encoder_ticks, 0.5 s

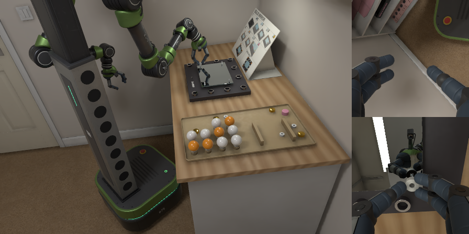R joints -21 12 97 -33 -85 -127, 559 -104 876, 0 0 -100, -80 60 0, 10, tips 0 -14 146, 12 14 146, -12 13 146. L joints -1 -51 131 0 -97 1, 164 220 790, 39 0 -92, -92 0 -39, 46, tips 0 32 145, 12 -31 147, -12 -30 147. Torso joints 641. Base. Camera -439 -1171 1594, 46 65 -61, 75 -65 -12
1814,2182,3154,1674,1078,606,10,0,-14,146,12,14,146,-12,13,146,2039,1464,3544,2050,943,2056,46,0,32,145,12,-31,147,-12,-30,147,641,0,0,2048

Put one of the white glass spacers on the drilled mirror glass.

1814,2176,3134,1672,1100,621,0,0,-11,144,12,12,146,-12,10,146,2039,1464,3544,2050,943,2056,46,0,33,146,12,-31,147,-12,-31,146,641,0,0,2048
